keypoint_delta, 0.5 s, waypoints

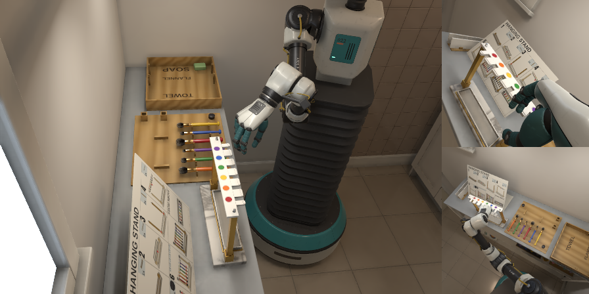R 124 754 825, -10 99 -12, -76 -15 -63, 35, tips 15 22 124, 24 71 126, 6 72 125, -10 40 66, -21 39 60. Base. Camera 1016, 4 68 73, 100 -6 0

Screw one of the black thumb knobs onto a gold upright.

R505635628502497540531509503t500500500i500500500m500500500l500500500 B500500500
